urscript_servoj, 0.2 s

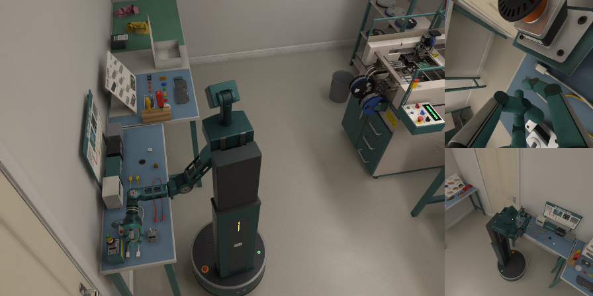R joints -92 35 66 80 -77 101, -137 542 939, -66 19 -73, 72 -14 -68, 22, tips 0 29 107, 12 7 153, -12 7 153. Torso joints 668. Base. Camera -1061 347 2606, 63 -19 -75, -30 -95 -1
servoj([-1.5997, 0.6152, 1.1490, 1.3956, -1.3354, 1.7605])
rq_move(218)
set_thumb([0.000, 0.029, 0.107])
set_index([0.012, 0.007, 0.153])
set_middle([-0.012, 0.007, 0.153])
set_torso([0.668])
set_base([0.000, 0.000, 0.0000])

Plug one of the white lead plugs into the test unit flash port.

servoj([-1.6007, 0.6274, 1.0512, 1.4039, -1.3188, 1.7199])
set_base([0.000, 0.000, 0.0001])
